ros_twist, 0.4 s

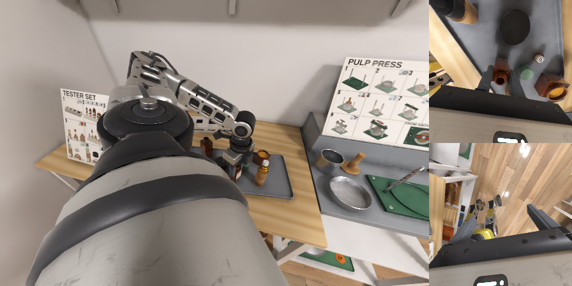R 293 -278 362, 0 0 -100, 0 -100 0, 110. L 273 360 58, 0 0 -100, 93 37 0, 31. Base. Head 68 43. Camera 71 77 514, 27 67 -69, 93 -38 0

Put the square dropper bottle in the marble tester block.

right_twist: {linear: {x: 0.000, y: 0.000, z: 0.000}, angular: {x: 0.00, y: 0.00, z: 0.00}}
right_gripper: {position: 0.110}
left_twist: {linear: {x: 0.032, y: 0.123, z: 0.107}, angular: {x: 0.01, y: 0.02, z: -0.34}}
left_gripper: {position: 0.021}
cmd_vel: {linear: {x: 0.000, y: 0.000}, angular: {z: 0.000}}
head: {pan: 0.00, tilt: 0.00}
